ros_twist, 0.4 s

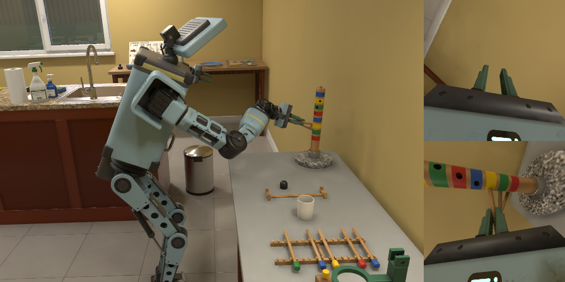R 704 -31 187, 92 -3 -38, -37 -34 -87, 9. L 364 782 265, 92 5 -38, 33 38 86, 27. Base. Camera 86 -1679 732, 11 93 -34, 99 -12 -3

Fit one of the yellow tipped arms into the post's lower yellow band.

right_twist: {linear: {x: -0.004, y: 0.005, z: -0.009}, angular: {x: -0.08, y: -0.07, z: 0.00}}
right_gripper: {position: 0.000}
left_twist: {linear: {x: 0.000, y: 0.000, z: 0.000}, angular: {x: 0.00, y: 0.00, z: 0.00}}
left_gripper: {position: 0.027}
cmd_vel: {linear: {x: 0.000, y: 0.000}, angular: {z: 0.000}}
